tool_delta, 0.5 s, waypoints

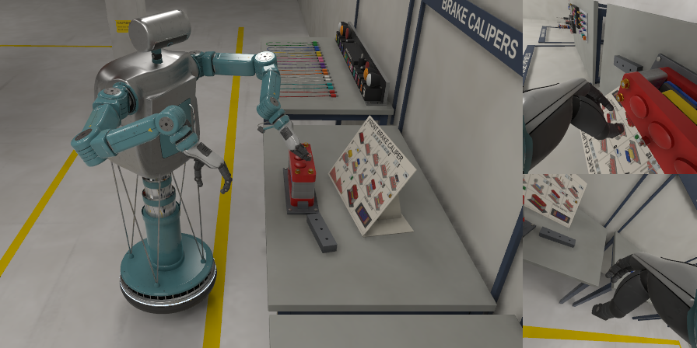R -132 756 1147, 0 100 0, 94 0 -33, 59, tips 15 10 125, 24 84 125, 6 84 125. L 175 873 1539, 68 70 21, -19 -11 98, 18, tips 15 -23 125, 15 -71 126, 6 -43 74. Base. Camera 1074, 1 53 85, 100 -1 0

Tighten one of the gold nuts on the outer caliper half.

R499500500500500499499t500501500i500500500m500501500 L512450517498478482499t500500500i500500500m500500500 B500500500
